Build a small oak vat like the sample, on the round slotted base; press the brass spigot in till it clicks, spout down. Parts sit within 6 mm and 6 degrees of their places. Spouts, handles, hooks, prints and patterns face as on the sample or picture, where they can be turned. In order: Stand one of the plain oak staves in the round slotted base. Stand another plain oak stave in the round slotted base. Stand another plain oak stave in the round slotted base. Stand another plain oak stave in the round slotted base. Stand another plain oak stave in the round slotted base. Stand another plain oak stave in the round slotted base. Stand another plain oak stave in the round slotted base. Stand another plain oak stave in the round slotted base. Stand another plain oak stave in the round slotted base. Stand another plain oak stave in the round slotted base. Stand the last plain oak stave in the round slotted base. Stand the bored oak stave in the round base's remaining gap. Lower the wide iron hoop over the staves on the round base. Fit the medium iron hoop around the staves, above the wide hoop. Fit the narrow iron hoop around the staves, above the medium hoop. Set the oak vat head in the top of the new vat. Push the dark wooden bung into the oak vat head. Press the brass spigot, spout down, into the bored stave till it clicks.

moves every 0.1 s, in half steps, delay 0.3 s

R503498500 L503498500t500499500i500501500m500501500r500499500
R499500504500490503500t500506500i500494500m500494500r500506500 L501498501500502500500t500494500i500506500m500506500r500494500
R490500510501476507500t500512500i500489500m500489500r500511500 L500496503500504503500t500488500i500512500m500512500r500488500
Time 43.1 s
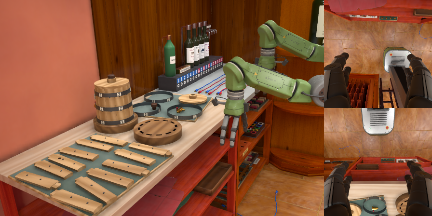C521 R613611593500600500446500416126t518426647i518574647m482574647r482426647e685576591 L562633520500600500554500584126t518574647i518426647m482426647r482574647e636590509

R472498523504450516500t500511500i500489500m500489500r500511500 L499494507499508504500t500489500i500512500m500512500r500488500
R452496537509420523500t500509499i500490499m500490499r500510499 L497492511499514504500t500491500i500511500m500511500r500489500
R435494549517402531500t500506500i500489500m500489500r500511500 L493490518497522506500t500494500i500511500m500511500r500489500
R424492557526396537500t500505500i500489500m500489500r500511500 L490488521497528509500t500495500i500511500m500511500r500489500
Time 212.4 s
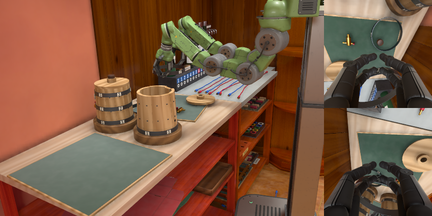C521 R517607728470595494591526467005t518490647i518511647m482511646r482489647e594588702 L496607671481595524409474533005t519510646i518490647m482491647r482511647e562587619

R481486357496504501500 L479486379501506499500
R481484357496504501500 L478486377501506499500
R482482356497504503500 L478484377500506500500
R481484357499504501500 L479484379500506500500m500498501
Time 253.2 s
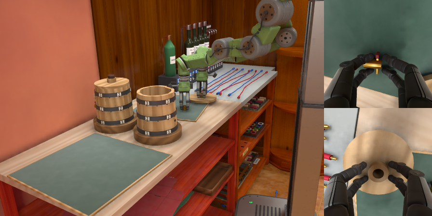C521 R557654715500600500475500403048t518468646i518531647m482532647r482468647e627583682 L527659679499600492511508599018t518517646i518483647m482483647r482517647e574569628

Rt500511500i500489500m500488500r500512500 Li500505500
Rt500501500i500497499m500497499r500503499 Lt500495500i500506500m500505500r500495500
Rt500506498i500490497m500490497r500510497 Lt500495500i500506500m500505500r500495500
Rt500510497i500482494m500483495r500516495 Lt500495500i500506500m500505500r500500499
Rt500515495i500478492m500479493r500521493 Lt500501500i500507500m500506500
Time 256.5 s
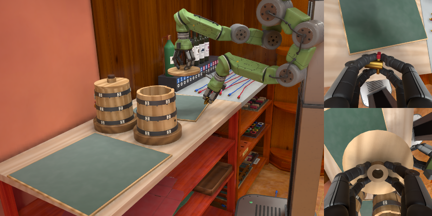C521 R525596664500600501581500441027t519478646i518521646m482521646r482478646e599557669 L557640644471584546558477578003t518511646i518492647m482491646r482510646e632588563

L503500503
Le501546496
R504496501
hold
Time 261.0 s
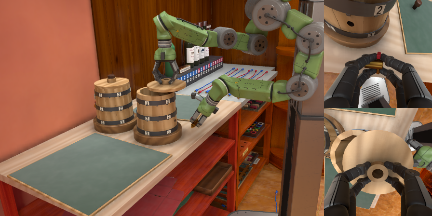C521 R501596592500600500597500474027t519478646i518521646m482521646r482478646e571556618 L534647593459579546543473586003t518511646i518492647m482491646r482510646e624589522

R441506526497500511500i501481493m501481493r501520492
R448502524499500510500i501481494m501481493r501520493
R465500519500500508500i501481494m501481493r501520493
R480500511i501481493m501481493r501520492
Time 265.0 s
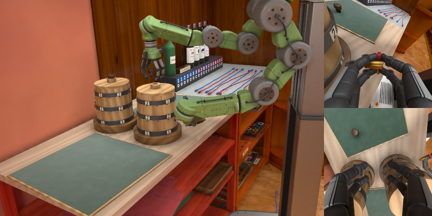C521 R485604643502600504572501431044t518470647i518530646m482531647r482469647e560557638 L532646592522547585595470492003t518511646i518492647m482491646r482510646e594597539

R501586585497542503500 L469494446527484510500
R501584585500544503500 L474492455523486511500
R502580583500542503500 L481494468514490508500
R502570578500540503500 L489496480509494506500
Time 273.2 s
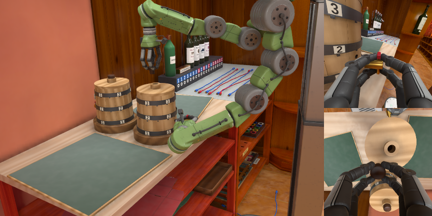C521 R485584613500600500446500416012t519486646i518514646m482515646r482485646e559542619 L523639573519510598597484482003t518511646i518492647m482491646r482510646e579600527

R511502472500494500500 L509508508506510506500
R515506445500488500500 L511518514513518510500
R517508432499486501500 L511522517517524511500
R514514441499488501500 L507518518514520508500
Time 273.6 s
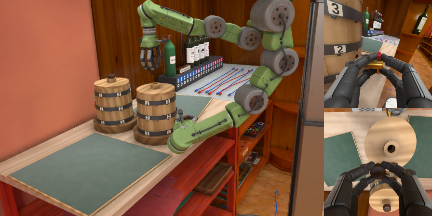C521 R485585613500600500446500416012t519486646i518514646m482515646r482485646e559542618 L523639573520509597597485481003t518511646i518492647m482491646r482510646e579600527

R510514465500492500500 L499508516507512507500
R507514487 L496502516503506503500
R507510499 L496498513
R506506503 L499496507
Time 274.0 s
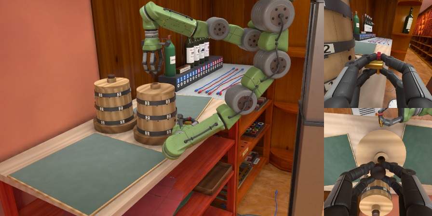C521 R487587601500600500453500412012t519486646i518514646m482515646r482485646e561544613 L525643576533501594594493467003t518511646i518492647m482491646r482510646e568600526

hold
hold
hold
hold
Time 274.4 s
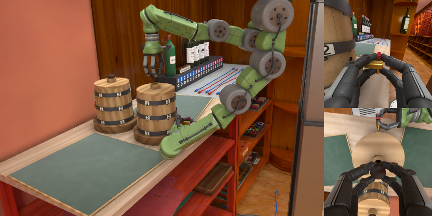C521 R488589599500600500455500411012t519486646i518514646m482515646r482485646e562546612 L523644579536500593593495464003t518511646i518492647m482491646r482510646e564599527

hold
R504498504
R506500506
hold
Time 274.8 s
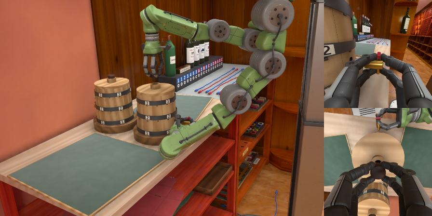C521 R488589599500600500455500411012t519486646i518514646m482515646r482485646e562546612 L523644578536500593593495464003t518511646i518492647m482491646r482510646e564599527

hold
hold
R506506497 L496496507
R508514494499498501500 L490494513499498501500
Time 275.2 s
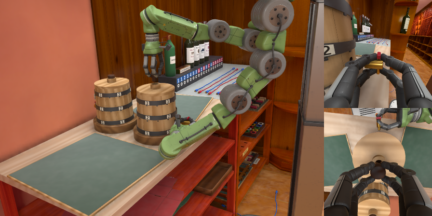C521 R488590599500600500455500411012t519486646i518514646m482515646r482485646e562546612 L523644578536500593593495464003t518511646i518492647m482491646r482510646e565599527

R507518496 L487494516
R506516500 L490494513
R504516501 L493494510
R504516501 L499496507
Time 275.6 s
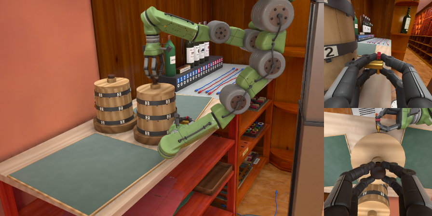C521 R488592598500600499456499410012t519486646i518514646m482515646r482485646e562548612 L522643580535501594594495465003t518511646i518492647m482491646r482510646e564599527

hold
L501498501
hold
hold
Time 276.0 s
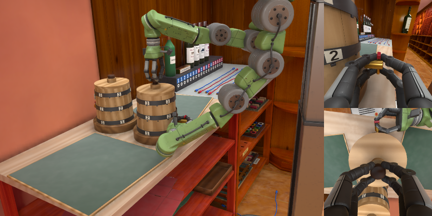C521 R489595598500600499456499410012t519486646i518514646m482515646r482485645e563550612 L520643582535501594594495465003t518511646i518492647m482491646r482510646e563599528

Rt500503499i501495499m501496499r501504499 L501498501
R504498501t500501500i500498500m500499500r500502500 L500496503497500500500
Rt500499500i500501500m500501500r500499500
R504498501t500499500i500501500m500501500r500499500 L500498503
R504496501t500498500i500502500m500502500r500498500 L500498503
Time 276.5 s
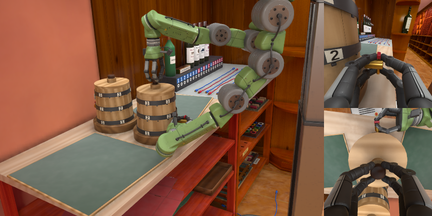C521 R489595598500600499456499410012t519486646i518514646m482515646r482485646e563550612 L520643582535501594594495465003t518511646i518492647m482491646r482510646e562599528

R504490501t500497500i500503500m500503500r500497500 L500498503
R504478501t500496500i500504500m500504500r500496500 L499498504
R506468500 L499498504
R511470497t500498500i500503500 L497496503
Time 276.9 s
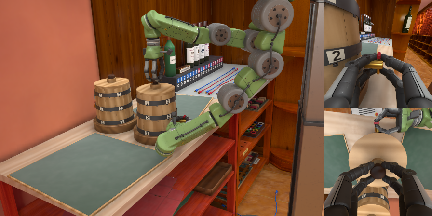C521 R489594598500600499456499410016t519484646i518516646m482517646r482484646e563550612 L519643582535502594594494465003t518511646i518492647m482491646r482510646e562599528

R518476496t500498500r500499500 L497498503
R524488493m500501500r500499500 L496498504
R523494494t500498501r500499501
R517498497r500499501 L500496503
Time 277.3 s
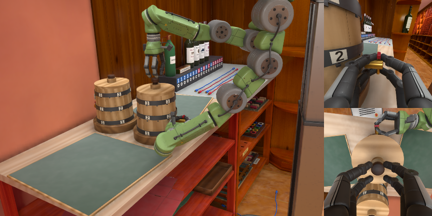C521 R490589598500600499456499410023t519481646i518520646m482520646r482480646e563547612 L518643582535502594594494465003t518511646i518492647m482491646r482510646e561599528

Ri500501500
L501498501
R501500501m500501501
hold
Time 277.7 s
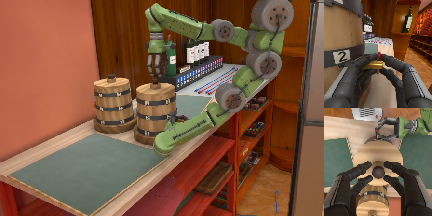C521 R493588597499600499456499410026t519478647i518521646m482521646r482479647e566547612 L517643583535502594594494465003t518511646i518492647m482491646r482510646e560598528

hold
Rt500503500i500498500m500497500r500503500 L501498496500486500500
R504500501t500506500i500496500m500494500r500505500 L500498492500470500500
R507502501r500505500 L503498491499460501500
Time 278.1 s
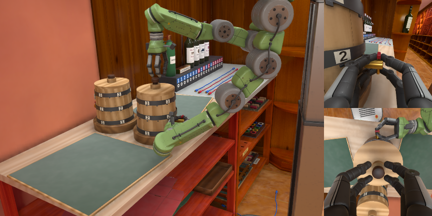C521 R493588596500600499456499410027t519478647i518521646m482522647r482479647e566546612 L517643583535502594594494465003t518511646i518492647m482491646r482510646e560598528

R507502501501500501500t500506500i500496500m500494500r500506500 L504498496497456503500
R504502501t500506500i500496501m500494500r500506500 L503498497499462501500
R500504500t500505500i500496501m500494500r500506500 L500498497500474500500t500487494i500523486m500522488
R499504499i500495500 L496498499500494500500
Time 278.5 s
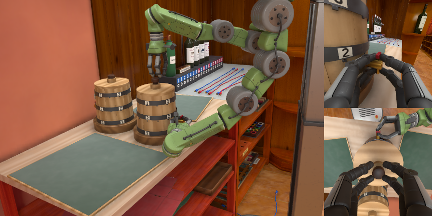C521 R493589597500600499456499410018t519484647i518518646m482517647r482483647e566547612 L516643582515503599599495485003t518510646i518492647m482491647r482510646e571602528

R500506500i500497499m500497499r500502499 L493500499501510501500
R500510500i500496500m500499500r500501500 L493500499
R503514500i500497500e499516501 L496500499501506499500
R506520500e497522500 Le493502499
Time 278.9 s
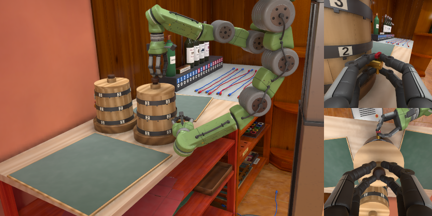C521 R493589597499600500456500410008t519489647i518513647m482511647r482489647e566548611 L516643582503504600600495497003t518510646i518491647m482490647r482509646e583604528

R507528501 L496500499
R504532501
R504532501
R504536501 L494502500
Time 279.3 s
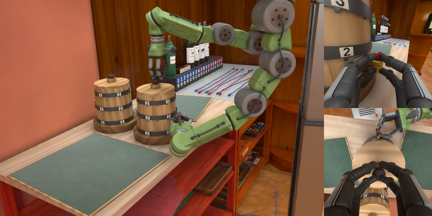C521 R493592597499600500456499410005t519490647i518510647m482509646r482490647e566550612 L516643582508503600600495493003t518510646i518492647m482490647r482509646e578604528

R504540501m500501501r500499501
R503540500 L493502499
R503540500
R503540500500500492500m500501502r500499503
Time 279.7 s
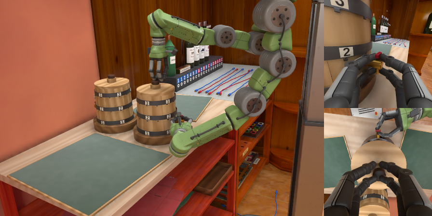C521 R493594597496600500456498410004t519490647i518510647m482510646r482491645e567553612 L516643582508503600600495493003t518511646i518492647m482490647r482509646e577603528

hold
Rm500501503r500498503 Lt500487495m500523487r500482492
L493502499499498499500t500484493i500527484m500527484r500478489
R504546501m500502503r500498504 L494500500500496497500t500478489i500535476m500535476r500469482
R504550501m500502503 L494500500500496494500t500476488i500536475m500536475r500468481
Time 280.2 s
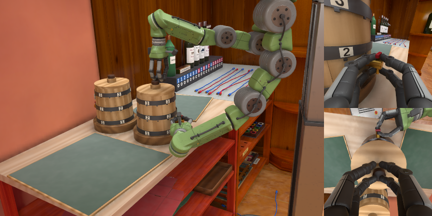C521 R493594597496600500456499410004t519490647i518510647m482510645r482491645e567553612 L516643582508503600600495493003t518511646i518492647m482490647r482509646e577604528

Rr500498504 L487498501500496494500
R504552501 L477498503m500536475
Rm500502504r500497504 L470498504
Rr500496504 L466496506
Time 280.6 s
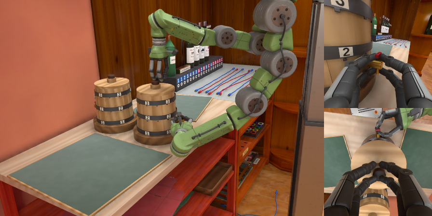C521 R493594597495600501456498410004t519490647i518510647m482510646r482491645e567554612 L516643583506503600600493494002t518510646i518492647m482491647r482509646e578604528

L466496506t501474486i500533477m500533478r500465478
Rr500495504
Rr500494504
hold
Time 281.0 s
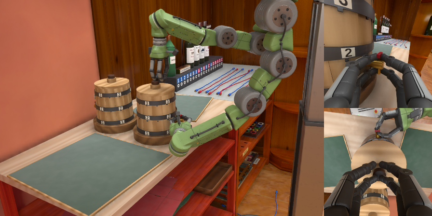C521 R494594597495600501456498410004t519490647i518510647m482509646r482492646e567554612 L515642583507503600600493494002t518513647i518495646m482494645r482513647e576603528

Rm500504503r500493504
R504558501 L467498502
R504564501r500492504 L462498502
Rm500504503 L463498500
Rr500491504
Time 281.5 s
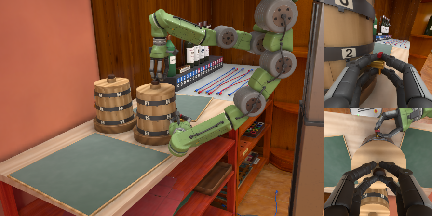C521 R494594597494600501456498410004t519490647i518510647m482509646r482492646e567554612 L515643583507503600599492493003t518514647i518495646m482495645r482513647e576603528

L465498502
Rm500504504r500490505
Rt500498500i500503500m500507504r500487505 L467498502t500477489i500524484m500523485r500469484
R501550501t500492500i500508500m500514504r500479505 L480498500500496500500t500492497i500508496m500508496r500488496
R499538501t500487500i500514500m500523503r500471504 L494498500500498500500t500501500i500499500m500499500r500499500
